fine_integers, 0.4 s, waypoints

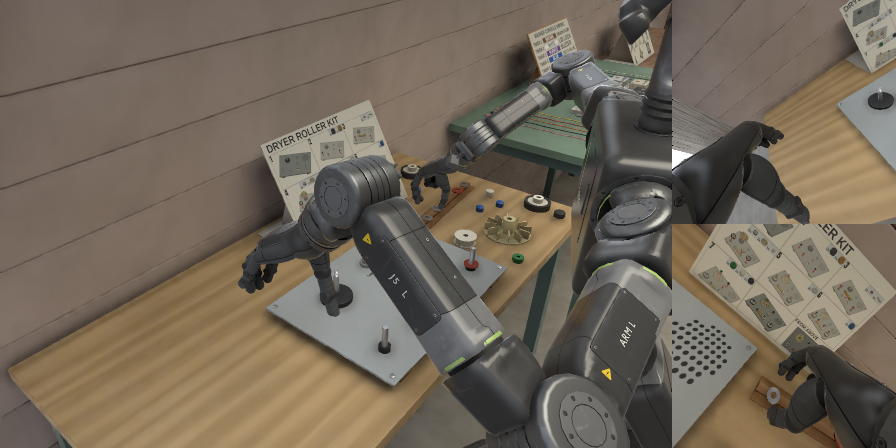R 385 -343 76, 0 0 -100, 96 -26 0, 47, tips 15 15 124, 24 77 126, 6 77 125, -10 40 66, -22 39 59. L 437 379 305, 0 0 -100, -97 25 0, 96, tips 15 12 123, 21 -106 124, 4 -106 125, -13 -107 122, -28 -104 102. Base. Camera 183 909 774, 30 -80 -52, -94 -34 -1
38514,-34312,7649,-24929,-19050,-25,4695,1530,1517,12442,2385,7715,12580,592,7709,12543,-969,4034,6581,-2154,3904,5916,43743,37857,30510,19240,-24788,45,9600,1507,1200,12309,2108,-10566,12423,400,-10619,12530,-1252,-10690,12154,-2812,-10437,10222,0,0,0

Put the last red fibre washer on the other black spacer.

34745,-50661,6640,-24960,-19039,-28,4546,1529,1711,12421,2388,7652,12583,642,7640,12534,-1069,4034,6582,-2139,3904,5921,43672,37840,30533,19243,-24784,25,9600,1507,1200,12308,2108,-10565,12424,400,-10618,12530,-1252,-10691,12154,-2812,-10437,10222,3,-5,0
